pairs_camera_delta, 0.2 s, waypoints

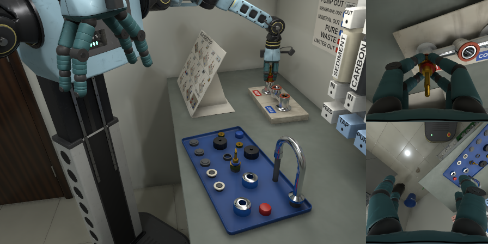R -115 -81 430, 7 86 51, 61 -44 66, 112, tips 19 -66 131, 19 66 131, -19 66 131, -19 -66 131. L 386 -200 1231, 7 86 51, -20 51 -83, 4, tips 20 9 129, 19 -11 130, -19 -8 130, -19 10 130. Base. Camera 586, -7 -86 -51

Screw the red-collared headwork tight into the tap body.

R: position x=+0 y=+0 z=+0 | L: position x=+0 y=+0 z=-1 rotation rx=+0.0 ry=+0.1 rz=+0.1 grip=-4 thumb thumb_x=-1 thumb_y=-5 thumb_z=-2 index index_x=+0 index_y=+13 index_z=-5 middle middle_x=+0 middle_y=+10 middle_z=-4 ring ring_x=+0 ring_y=-12 ring_z=-5 | base forward=+0 left=+0 turn_left=+0.0
